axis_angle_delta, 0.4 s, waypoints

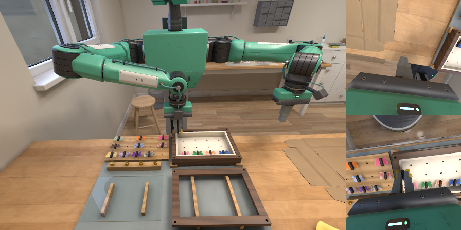R 459 4 101, 0 0 -100, -6 100 0, 7. L 488 413 164, 0 0 -100, 1 -100 0, 0. Base. Camera 1024 -3 528, -85 -2 -53, 0 100 -3

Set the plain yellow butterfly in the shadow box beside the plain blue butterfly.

right position: 3.1 14.6 -0.2; rotation: 0.11 -0.13 -0.99 2.3; gripper: 0.4
left position: 0.0 -0.1 0.0; gripper: 0.0
base: 0.0 0.0 0.0
